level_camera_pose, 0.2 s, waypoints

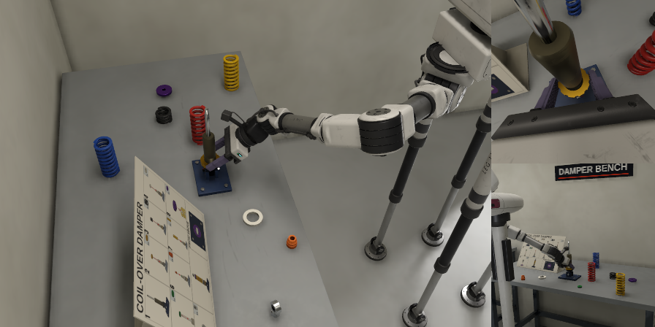R -103 1076 1022, -77 64 -4, -5 0 100, 57. Base. Camera 1937, 0 73 68, 100 0 0
R474769505423564496495500600057 B500500500

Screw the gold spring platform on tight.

R474769505426564521528500596047
